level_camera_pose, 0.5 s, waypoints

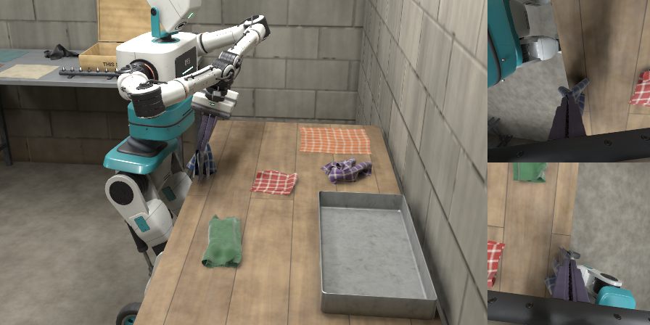R -138 729 1755, -27 96 -8, -96 -26 13, 3. L -126 729 1863, -29 91 -29, 95 27 -13, 2. Base. Camera 876, 0 41 91, 100 0 0
R465682689473596492404474513003 L469682716471591471595527487002 B500500500

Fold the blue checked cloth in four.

R473693686464593491407465510000 L476693713463588471593536490004
